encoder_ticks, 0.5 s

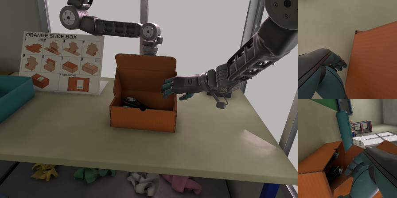R joints 23 65 -88 109 126 -46 -172, 146 -136 129, 13 71 -69, -89 39 23, 47, tips 15 15 124, 21 78 126, 4 77 125, -13 78 121. L joints -27 19 -43 122 5 -87 55, 110 21 120, -66 -22 -71, -73 -2 68, 96, tips 15 12 123, 21 -106 124, 4 -107 125, -12 -107 122. Torso joints 577. Base. Camera -333 -773 495, 45 78 -43, 87 -49 4
2306,2787,1046,3292,3485,1525,94,47,15,15,124,21,78,126,4,77,125,-13,78,121,1744,2260,1555,3432,2102,1062,2672,96,15,12,123,21,-106,124,4,-107,125,-12,-107,122,577,0,0,2048

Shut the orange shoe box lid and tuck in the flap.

1970,2869,1451,3323,3443,1388,89,88,15,-5,125,21,98,125,4,99,125,-13,98,122,1745,2260,1556,3429,2103,1065,2672,96,15,13,123,21,-105,124,4,-107,125,-12,-107,122,579,0,0,2048
